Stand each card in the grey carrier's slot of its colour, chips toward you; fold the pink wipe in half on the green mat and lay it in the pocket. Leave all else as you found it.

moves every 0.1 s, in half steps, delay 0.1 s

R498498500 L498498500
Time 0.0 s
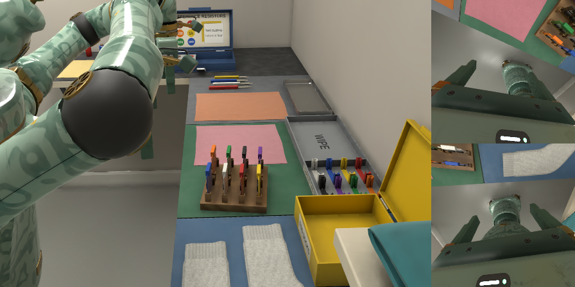C527 R469592427500600500519500402110e473547355 L469599523501600499520499402110e410570557

B500502498
B500506493
L500500500 B500513486
B500520479
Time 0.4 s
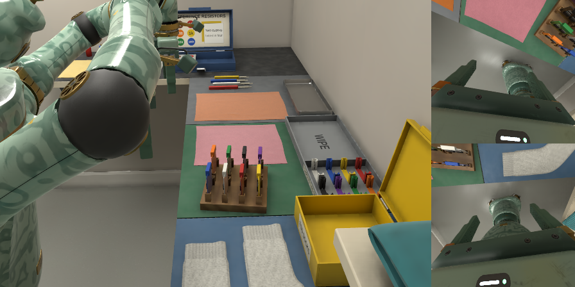C527 R469592427500600500518500402110e472547355 L470598523501600500519499402110e410569557

B500526472
B500532465
R500500500 B501537459
B501543454
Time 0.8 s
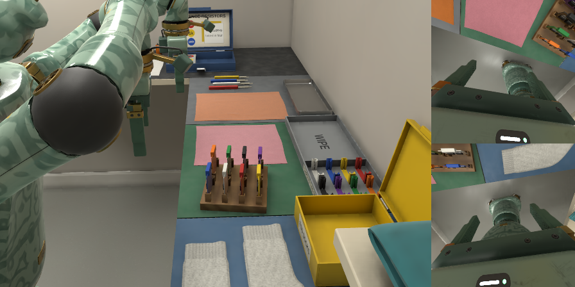C527 R467592430500600500509500400110e464547357 L477598525501600499510499400110e420570564

B501548449
B501551445
B502555441
B502558437
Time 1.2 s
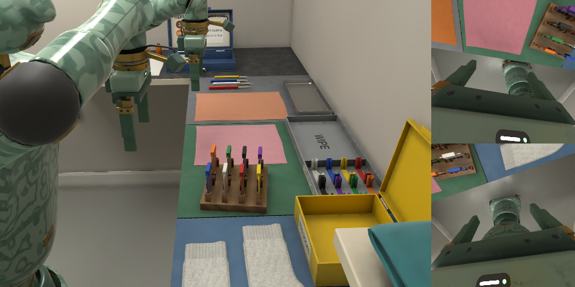C527 R464592434500600500493500400110e451547363 L489598528500600499494499400110e438569574

B503560434
B503562433
B502562433
B502563432
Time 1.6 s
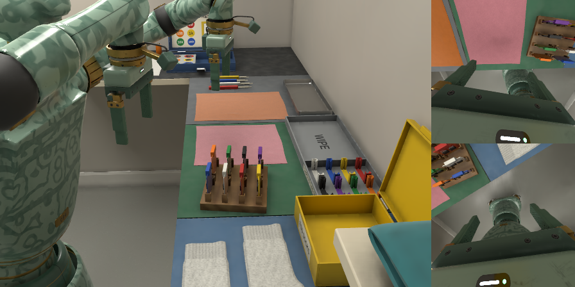C527 R462592440500600500474500404110e436547373 L505598527500600499474499403110e463569582

B503561435
B503561434
B502558437
B501555440
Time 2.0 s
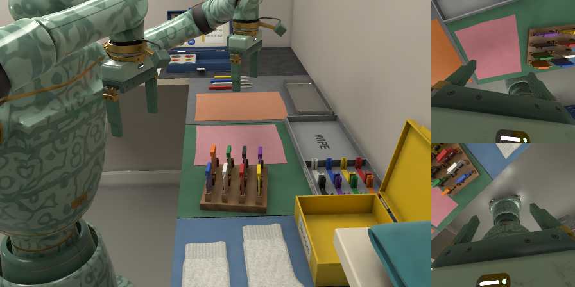C527 R462592447500600500455500411110e422547386 L521599524500600499456499410110e491569586

B501552444
B501547449
B501543454
B501538460
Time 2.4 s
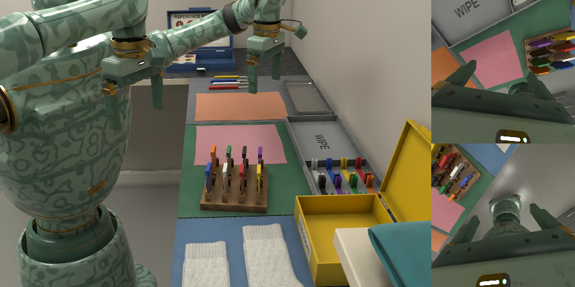C527 R462592453500600500440500420110e411547403 L534599518500600499440499420110e519569584

B501532466
L498498500 B500526472
B500519479
B500513486
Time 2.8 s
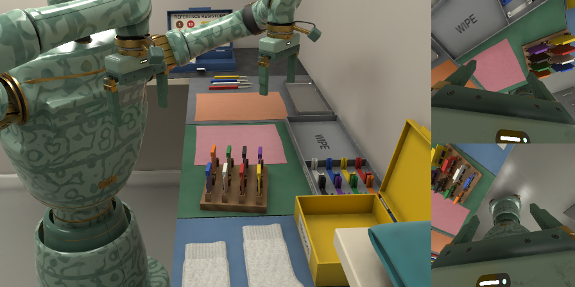C527 R463592456500600500433500426110e407547410 L540599514500600499434499425110e530570582

B500507493
hold
hold
R467514462 L485512459497484490460
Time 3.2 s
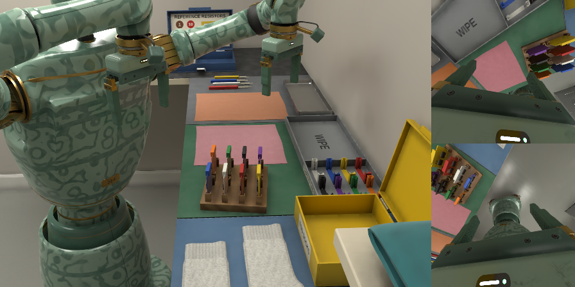C527 R463592457500600500432500427110e407547411 L540599514500600499433499426110e532569581

R435530425 L474526420491468481460
R420536406500502500500 L465530401490462477460
R422534408 L467530403490462477484
R426534415 L468530408490462477500
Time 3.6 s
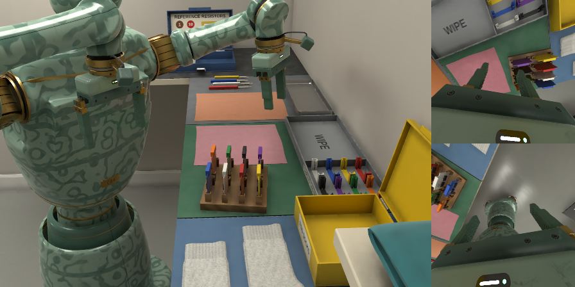C527 R450598441500600500432500427110e392552403 L535604497514599496451503413054e534568572

R424536410500502500500 L469530406488462477500
R422536408 L468530410488462477500
R426532415 L470532414490464477500e487490403
R453520449 L473532426491474483500
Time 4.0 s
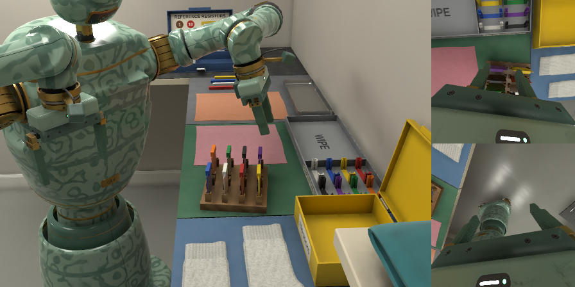C527 R433606422501600501431501428110e368562398 L529611478531595495479502402054e533564552

R483506481 L476536438495486490500
L483540453496494496500
L485538461
L490524477
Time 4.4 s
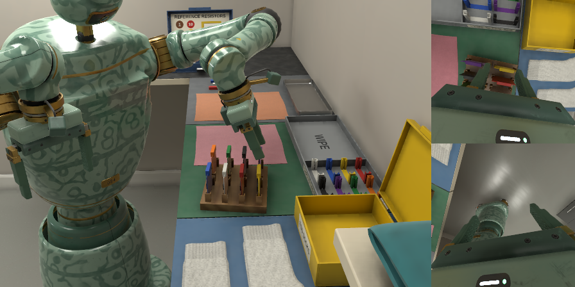C527 R429607418500600500431500427110e360565398 L524619465538593496489501401054e530565536

hold
hold
hold
hold
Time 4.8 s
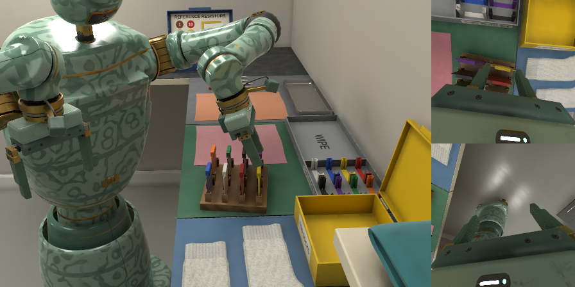C527 R429607418500600500431500428110e360565398 L523621463538593496488500401054e530567532

hold
L498516498
L498530496500498502500
L500532496
L498526500
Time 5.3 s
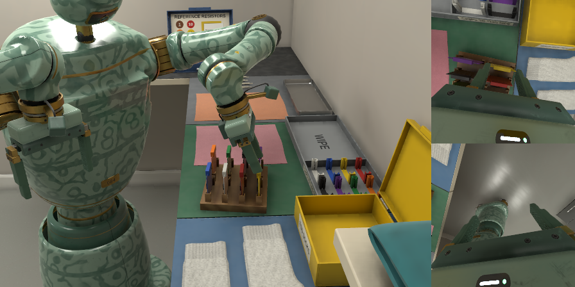C527 R429607418500600500431500428110e361565398 L523625462537593496489500401054e530569532

L498520502
L498512502
hold
L500500500
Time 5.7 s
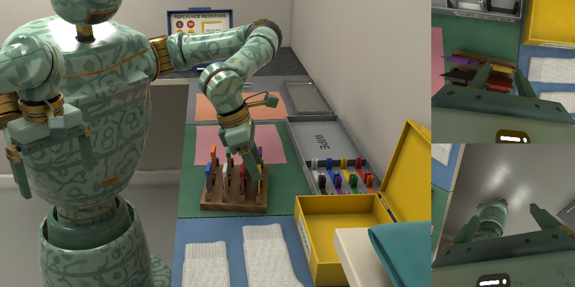C527 R429607418500600500431500428110e361565398 L523629462537593496489500401054e531571531

L500498500500500500477
hold
hold
hold
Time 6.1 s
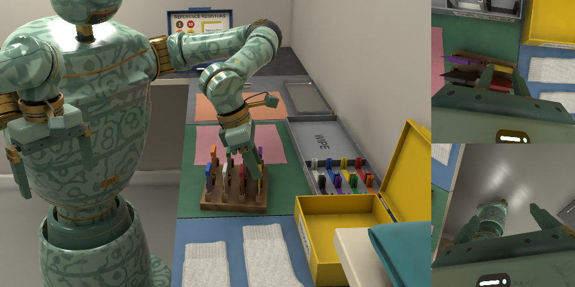C527 R429607418500600500431500428110e361565398 L523629462537593496489500401039e531572531

L500496500
L498482502
L498462502500500500490
L498444500e492472501
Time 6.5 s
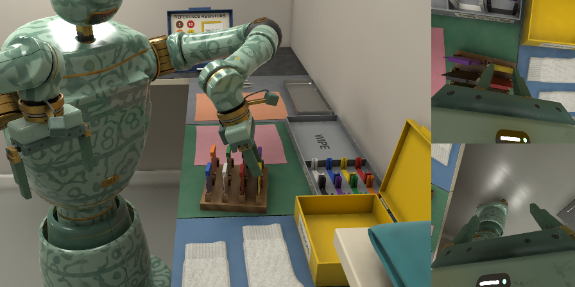C527 R429607418500600500431500428110e361565398 L523627462537593496489500401039e530571531

L500432502e492468505
L515438509500498500500
L537452517500496500500
L566474529500494500500
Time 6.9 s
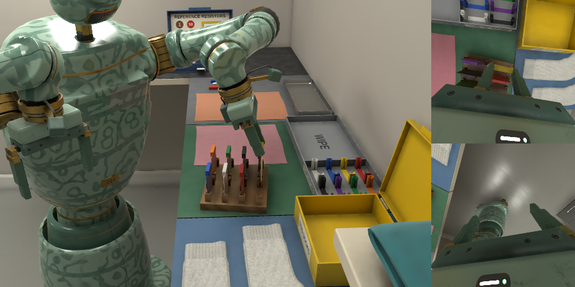C527 R429607418500600500431500428110e360565398 L525614464537593496490500401039e529564533

L587490540500492500500
L599498545500492502500
L601498545500492502500
L597500545502490500500
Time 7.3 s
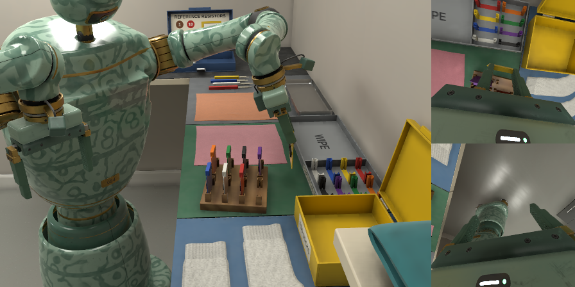C527 R429607418500600500431500428110e360565398 L544612472535594498495500400039e533566543

L597500545502490500500
L593504541500492500500
L586510538500494500500
L572518533500496500500
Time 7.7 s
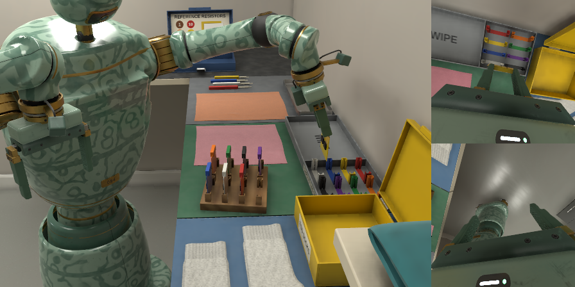C527 R429607418500600500431500428110e360565398 L565612481534594501502500400039e535571551

L562528528
L554534524
L547534521
L529522514
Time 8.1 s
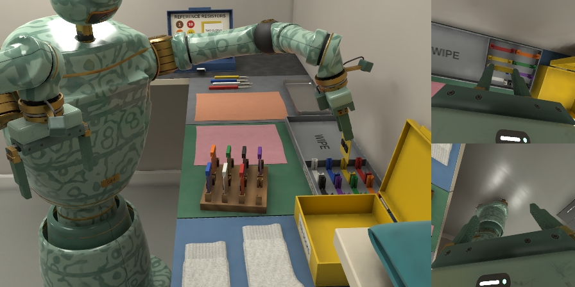C527 R429607418500600500431500428110e360565398 L578619487533594502503501400039e537576553

hold
L498498500
hold
hold
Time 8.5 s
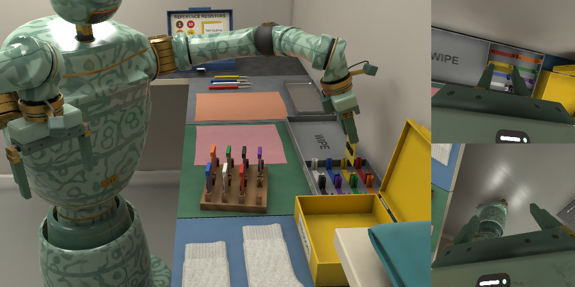C527 R429607418500600500431500428110e360565398 L581621488534594502503501400039e537578554

hold
L498516500498498500500
L498534500496498500500
L500536502
L498528502498500500500
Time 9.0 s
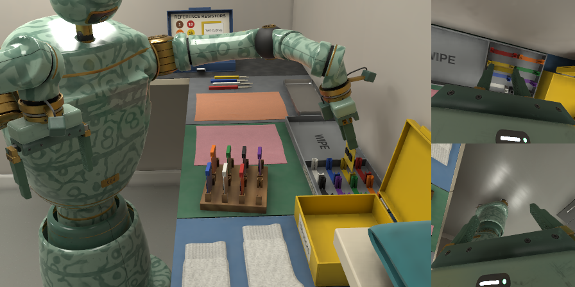C527 R429607418500600500431500428110e360565398 L581626488534594501504499400039e537580555

L496526500
L498524500
L498518500
L498512500
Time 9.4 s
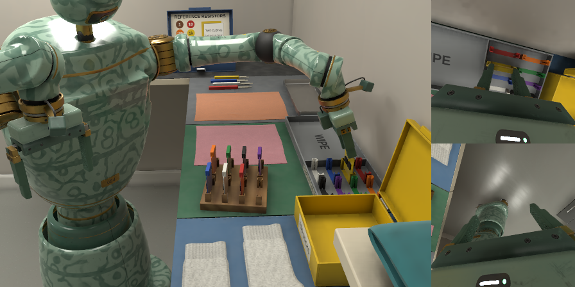C527 R429607418500600500431500428110e361565398 L581631488534594500504499400039e538583556

L498506500
L498502500500500500515
hold
hold
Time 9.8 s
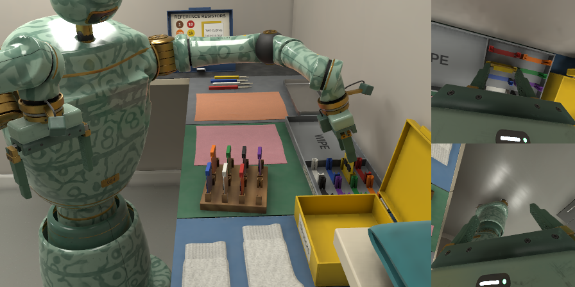C527 R429607418500600500431500428110e360565398 L581633488534594500504499400054e538584556

hold
L498496500
L496484500
L494468500
L486452501
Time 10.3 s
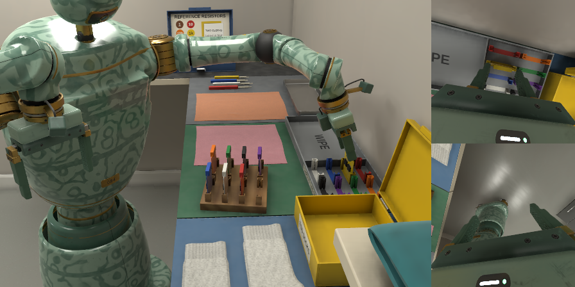C527 R429607418500600500431500428110e360565398 L580631488534594500504499400054e538584556

L476444500
L460452499500502500500
L442464498500504500500
L424480497500508498500
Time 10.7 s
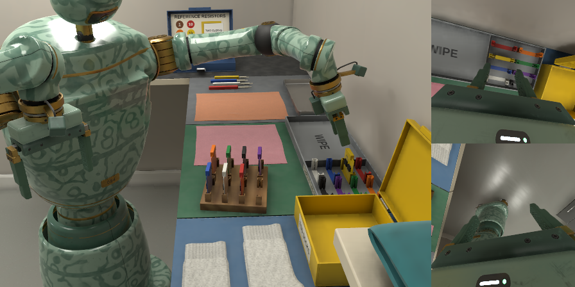C527 R429607418500600500431500428110e360565398 L573621487535594500503499400054e537578557

L408494496500508498500
L402500495502508498500
L400500493502510500500
L400500493502510500500
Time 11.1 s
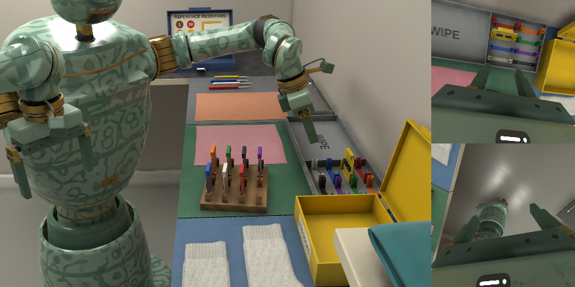C527 R429607418500600500431500428110e360565398 L554619486537593498497499400054e537574560

L402500495502510498500
L410504496500508498500
L420508494500506500500
L430514495e498492476
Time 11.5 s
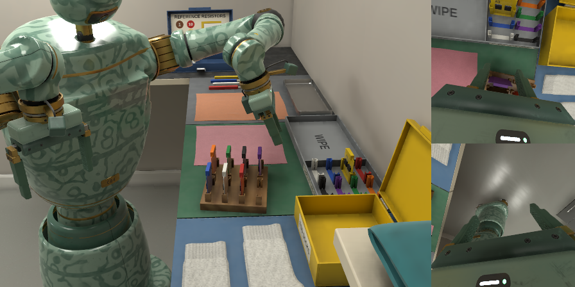C527 R429607418500600500431500428110e361565398 L533620485539592495489499401054e535569556

L444516498e498498476
L470510500
L488504501
hold
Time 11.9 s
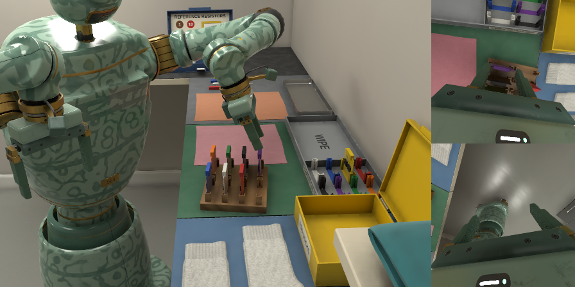C527 R429607418500600500431500428110e360565398 L525622484538592496489500401054e535568552

hold
L500512500
L502524500500500498500
L502526500
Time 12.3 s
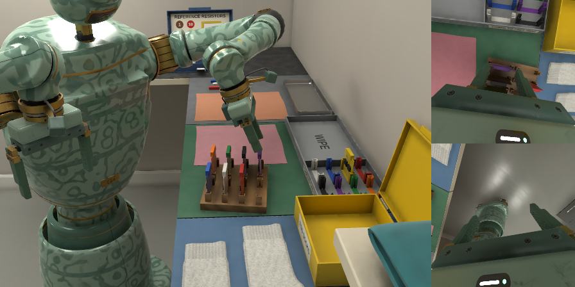C527 R429607418500600500431500428110e360565398 L525625484538592496489500401054e535570552

L500522500500502500500
L498516502
L498510502
hold
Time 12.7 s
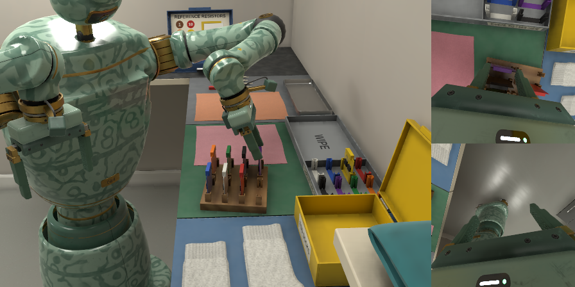C527 R429607418500600500431500428110e360565398 L525629484538592496488500401054e536572552

L500500500
L500500500500500500477
hold
hold
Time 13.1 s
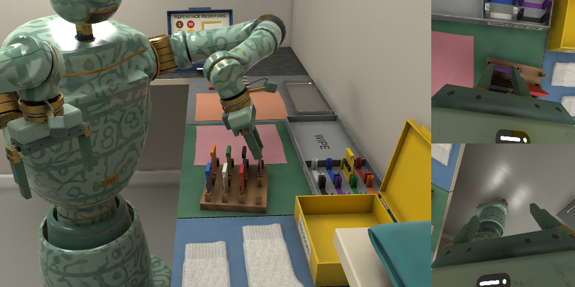C527 R429607418500600500431500428110e360565398 L526629484538592496489500401039e536573552

hold
L498496500
L498480500
L498462502
L496442502
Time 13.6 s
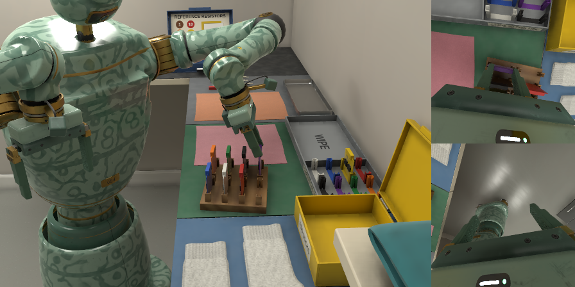C527 R429607418500600500431500428110e360565398 L525626484538592496488500401039e535571552

L500432500
L517438493500496500500
L537454485500494500500
L566474473502492502500e501508488
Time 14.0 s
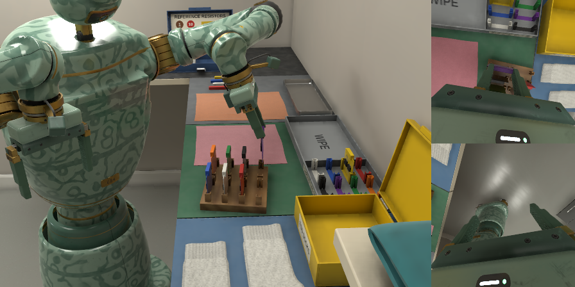C527 R429607418500600500431500428110e360565398 L527613483538592496490500400039e533564553

L589490464502490502500e506524478
L599500461500490502500e506530472
L601502463498490502500e504530466
L595508465500490502500
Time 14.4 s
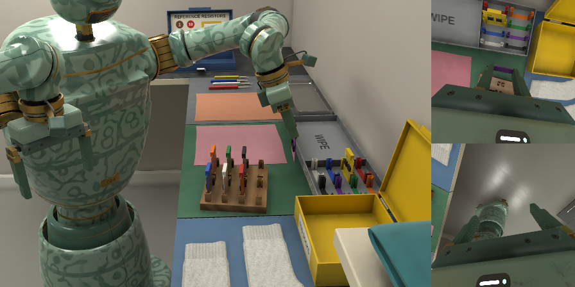C527 R429607418500600500431500428110e360565398 L546611476535594500497501400039e534567548

L587512466500490500500
L574522469
L562530474
L556538478498500498500
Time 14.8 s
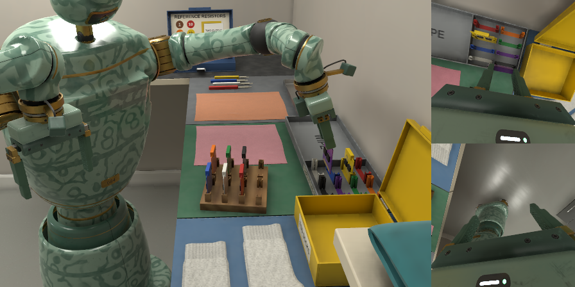C527 R429607418500600500431500428110e361565398 L564615469533594502503501400039e533573539

L549538481
L529526490
L508508497
hold
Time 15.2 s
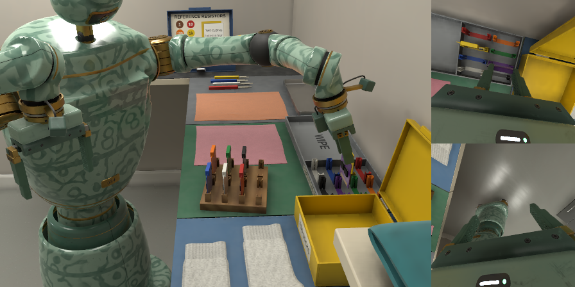C527 R430607417500600500431500428110e361565398 L572622465534594502503501400039e533579533

hold
L496510502498502498500
L494518504496504498500
L496516504
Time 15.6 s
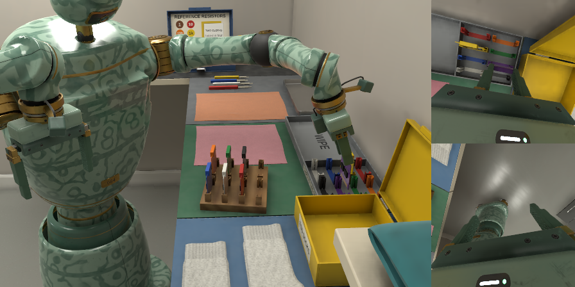C527 R429607417500600500431500428110e361565398 L572623466535594500502500400039e533579534

L498514502498500500500
L498518500
L498524500
L498526500
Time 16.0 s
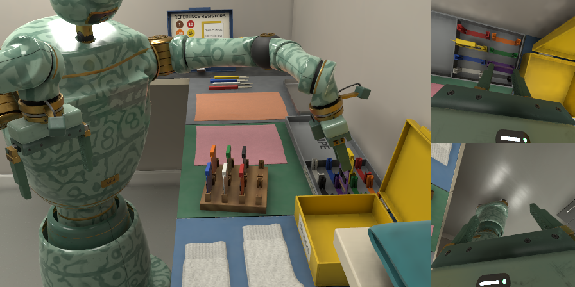C527 R429607418500600500431500428110e360565398 L572627466536593499502499400039e534581536

L498526500
L498518500
L498512500
L496508500
